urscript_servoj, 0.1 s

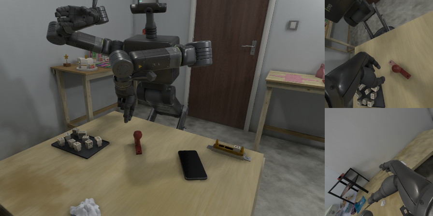R joints 121 47 -71 131 -140 86 -21, 512 -101 486, 72 68 -13, 69 -72 3, 96, tips 15 -12 123, 21 106 124, 4 106 125, -13 107 122, -28 104 102. L joints 110 24 -102 72 121 -93 -121, 539 117 117, 26 0 -97, 94 23 25, 16, tips 15 -25 125, 15 -69 126, 7 -44 74, -10 -40 66, -21 -39 59. Torso joints 167. Camera 1159 486 439, -87 -32 -36, -36 93 3
servoj([2.1160, 0.8180, -1.2388, 2.2818, -2.4463, 1.4984, -0.3676]) # right
rq_move(0) # right
set_thumb([0.015, -0.012, 0.123]) # right
set_index([0.021, 0.106, 0.124]) # right
set_middle([0.004, 0.106, 0.125]) # right
set_ring([-0.013, 0.107, 0.122]) # right
set_little([-0.028, 0.104, 0.102]) # right
servoj([1.9112, 0.4115, -1.7773, 1.2591, 2.1150, -1.6198, -2.1139]) # left
rq_move(213) # left
set_thumb([0.015, -0.025, 0.125]) # left
set_index([0.015, -0.069, 0.126]) # left
set_middle([0.007, -0.044, 0.074]) # left
set_ring([-0.010, -0.040, 0.066]) # left
set_little([-0.021, -0.039, 0.059]) # left
set_torso([0.167])

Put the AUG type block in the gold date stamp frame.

servoj([2.1167, 0.8186, -1.2377, 2.2819, -2.4451, 1.4979, -0.3682]) # right
servoj([1.8660, 0.2830, -1.7277, 1.1303, 2.1237, -1.5875, -2.0543]) # left
rq_move(215) # left
set_thumb([0.015, -0.026, 0.125]) # left
set_index([0.015, -0.068, 0.126]) # left
set_ring([-0.010, -0.040, 0.065]) # left
